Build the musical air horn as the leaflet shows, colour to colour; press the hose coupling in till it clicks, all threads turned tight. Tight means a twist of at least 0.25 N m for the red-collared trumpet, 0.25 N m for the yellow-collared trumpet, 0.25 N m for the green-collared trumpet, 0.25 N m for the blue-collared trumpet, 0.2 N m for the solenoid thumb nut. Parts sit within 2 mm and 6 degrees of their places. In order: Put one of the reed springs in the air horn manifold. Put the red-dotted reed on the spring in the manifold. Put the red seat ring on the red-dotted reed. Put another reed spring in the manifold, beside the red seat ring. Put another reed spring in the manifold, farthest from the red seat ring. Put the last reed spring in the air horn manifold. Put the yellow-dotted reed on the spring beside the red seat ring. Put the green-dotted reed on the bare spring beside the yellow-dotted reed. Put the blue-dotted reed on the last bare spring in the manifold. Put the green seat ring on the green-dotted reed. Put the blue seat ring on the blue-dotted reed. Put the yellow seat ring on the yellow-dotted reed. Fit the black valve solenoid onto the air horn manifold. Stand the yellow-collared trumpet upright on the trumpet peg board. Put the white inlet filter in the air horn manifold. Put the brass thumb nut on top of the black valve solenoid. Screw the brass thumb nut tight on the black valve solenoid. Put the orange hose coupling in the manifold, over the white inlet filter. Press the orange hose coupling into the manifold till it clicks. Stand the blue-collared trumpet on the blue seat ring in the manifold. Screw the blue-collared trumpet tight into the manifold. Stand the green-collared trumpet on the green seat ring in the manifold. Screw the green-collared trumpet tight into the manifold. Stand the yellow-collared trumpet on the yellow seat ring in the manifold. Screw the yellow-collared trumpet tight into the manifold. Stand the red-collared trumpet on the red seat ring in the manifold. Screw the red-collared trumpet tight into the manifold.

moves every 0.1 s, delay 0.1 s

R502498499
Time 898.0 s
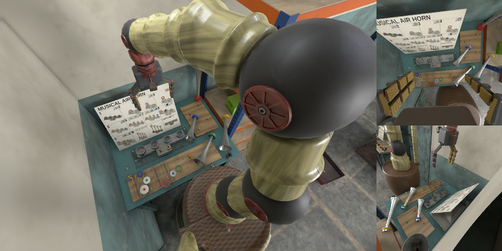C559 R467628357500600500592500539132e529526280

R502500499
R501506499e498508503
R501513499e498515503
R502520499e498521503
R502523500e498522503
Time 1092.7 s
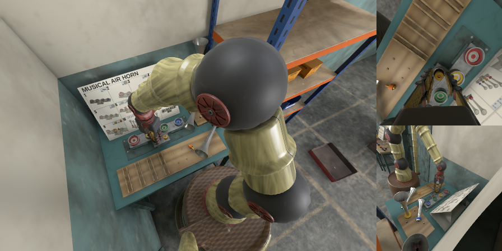C559 R460674337500600500409501542033e517534286

R502498499500439500500
R501499499500452500500
R501499500500476500500
hold
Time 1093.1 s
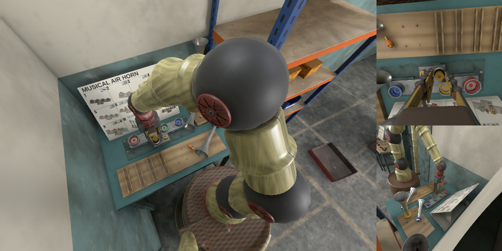C559 R460674337501600500412501453033e517534286

R501498500500500501500
hold
hold
R501498499500500500487
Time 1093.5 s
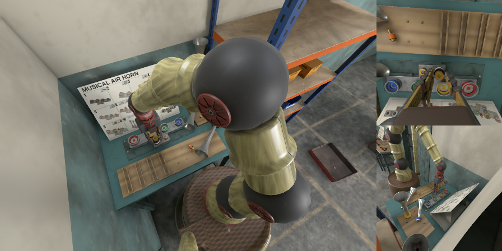C559 R460674337500600500415500448033e517534286

hold
hold
hold
hold
hold
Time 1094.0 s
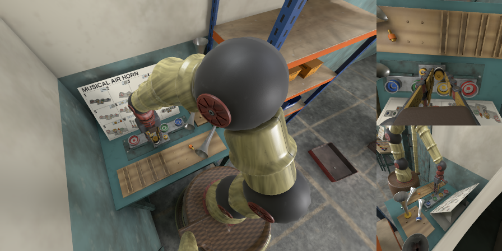C559 R460673337500600500415500448027e517534286

hold
hold
R502499500500513500500
R502499500500536500500
R502499500500554500500
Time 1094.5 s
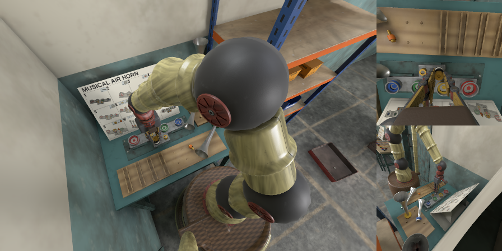C559 R460673337500600500411500453023e517534286

R502499499500561500500
R502499499500561500500
R502499499500561500500
R502499499500561500500
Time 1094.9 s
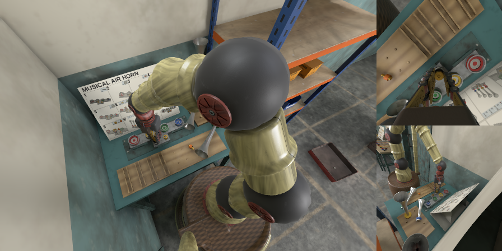C559 R460673337500600500406500533023e517534286

R501499499499561500500
R501499499499561500500
R501499499500562500500
R501499499500562500500
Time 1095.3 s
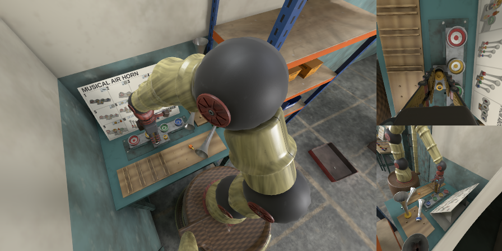C559 R460674337500600500465500594023e517534286

R501499499500561501500
R501499499500561501500
R501499499500561501500
R501499499499561501500
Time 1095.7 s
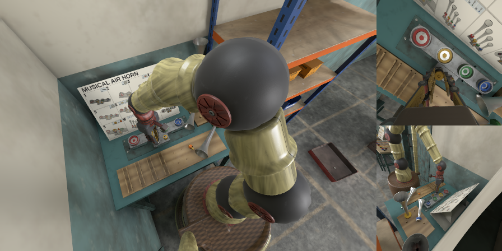C559 R460674337500600500551500586023e517534286

R500499499499561501500
R500499499500562501500
R500499499500562501500
R500499499500561501500
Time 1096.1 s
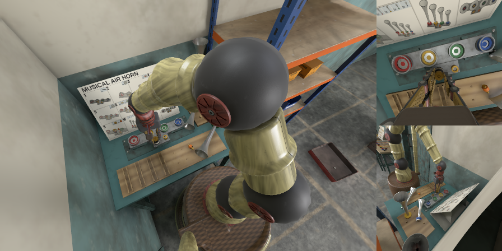C559 R460674337500600500599500515023e517534286

R500499500499561501500
R500499500500561501500
R500499500500561501500
R500499500500561500500
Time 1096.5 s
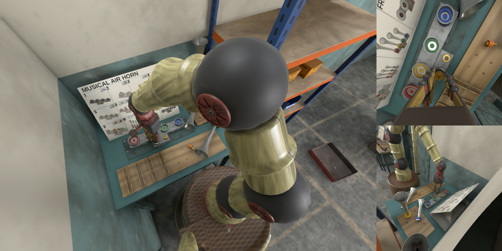C559 R460674337500600500574500433023e517534286

R501499500500562500500
R501499500500562500500
R501499500500561501500
R501499500500548501500
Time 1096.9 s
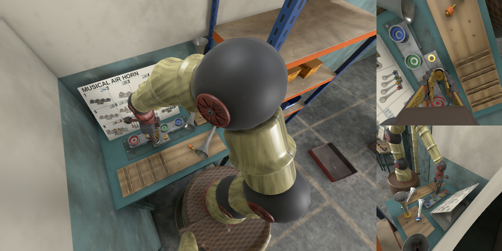C559 R460674337501600500495500400023e517534287

R501499500500524500500
R501499500500507500500
hold
R501499500501500500500
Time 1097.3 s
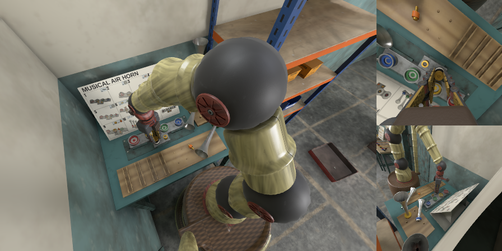C559 R460674337500600500453500411023e517534287

hold
hold
hold
R501499500500500500510
hold
